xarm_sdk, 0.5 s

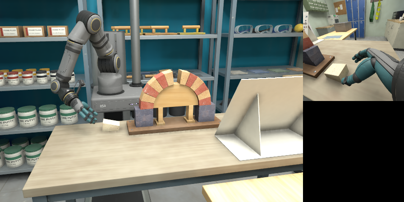R 364 -75 62, 3 76 -64, 100 -5 0, 63, tips 13 2 105, 18 78 105, 3 77 106. Base. Camera 1329 -2 423, -94 17 -30, 18 98 -1
arm.set_servo_cartesian([364.0, -74.7, 61.7, -180.0, -49.9, 87.4])
arm.set_gripper_position(668)
arm.move_thumb(12.6, 1.5, 104.6)
arm.move_index(17.5, 77.7, 105.5)
arm.move_middle(3.1, 77.2, 105.5)
base.move(0.0, 0.0, 0.0)

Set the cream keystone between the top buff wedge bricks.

arm.set_servo_cartesian([366.4, -19.8, 21.8, -180.0, -49.8, 87.4])
arm.set_gripper_position(516)
arm.move_thumb(12.6, 8.7, 104.6)
arm.move_index(17.5, 70.2, 105.4)
arm.move_middle(3.1, 68.1, 105.5)
base.move(0.0, -0.1, 0.0)
